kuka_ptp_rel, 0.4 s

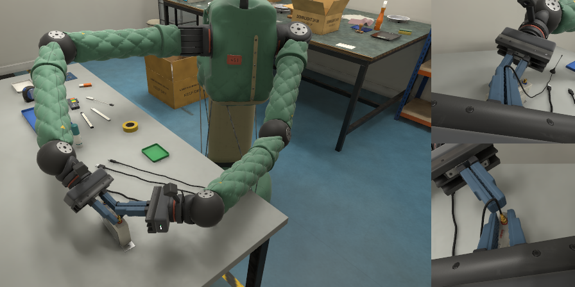R joints 106 61 -120 82 -28 40 -70, 931 -443 92, 44 69 -58, 84 -54 1, 15. L joints 63 -17 -34 41 -76 62 -75, 937 -427 124, -10 -99 -4, -99 10 0, 2. Torso joints 527. Camera 1476 -255 689, -82 8 -57, 8 100 2

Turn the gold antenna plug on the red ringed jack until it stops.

R: PTP_REL {A1 -7.69, A2 -8.62, A3 7.74, A4 -19.25, A5 5.10, A6 34.03, A7 -23.64}
L: PTP_REL {A1 -0.04, A2 -0.05, A3 -0.05, A4 0.06, A5 -0.03, A6 -0.07, A7 0.01}
L: GRIP(3.2)
